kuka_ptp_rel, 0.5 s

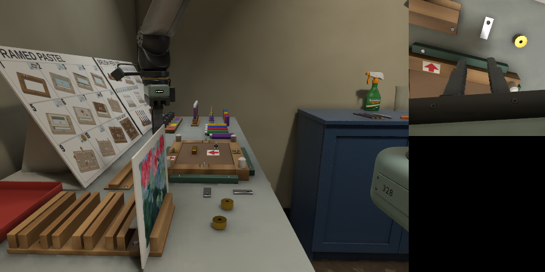R joints 18 47 -24 88 22 50 111, 526 -326 71, 0 -1 -100, 34 -94 1, 29. Torso joints 513. Base. Camera 392 326 219, 2 -97 -23, -100 -2 0

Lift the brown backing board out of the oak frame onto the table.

PTP_REL {A1 10.43, A2 -9.88, A3 12.39, A4 15.96, A5 -11.53, A6 -9.50, A7 -50.35}
